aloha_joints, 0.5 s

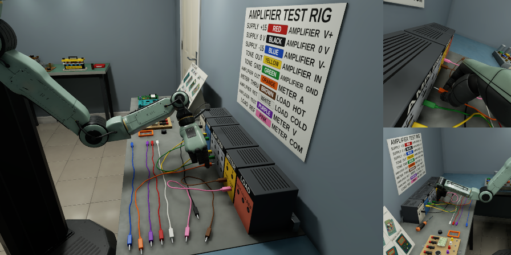R joints -45 30 82 -39 -98 94, 623 360 51, 24 19 -95, 59 -80 -1, 0, tips 20 43 149, 21 69 150, 8 55 75, -13 52 67. Torso joints 571. Base. Camera 944 -334 576, -44 78 -44, 87 49 1
[-0.791, 0.526, 1.425, -0.682, -1.715, 1.649, 0.00, 0.020, 0.043, 0.149, 0.021, 0.069, 0.150, 0.008, 0.055, 0.075, -0.013, 0.052, 0.067, 0.571, 0.000, 0.000, 0.000]

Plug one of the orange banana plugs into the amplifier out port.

[-0.788, 0.562, 1.361, -0.681, -1.689, 1.650, 0.00, 0.022, 0.052, 0.146, 0.023, 0.061, 0.148, 0.008, 0.055, 0.075, -0.013, 0.052, 0.067, 0.571, 0.000, 0.000, 0.000]
